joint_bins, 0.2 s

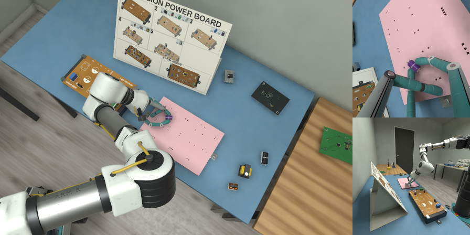R joints 64 74 -98 111 41 -93 -36, 427 -610 30, -6 -66 -75, 6 75 -66, 42, tips 0 54 154, 14 7 201, -11 6 200. Torso joints 351. Base. Camera 74 -604 983, 34 -3 -94, -2 -100 3

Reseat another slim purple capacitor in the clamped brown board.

130 131 130 133 130 124 126 40 128 128 128 128 128 128 128 128 128 128 128 128 128
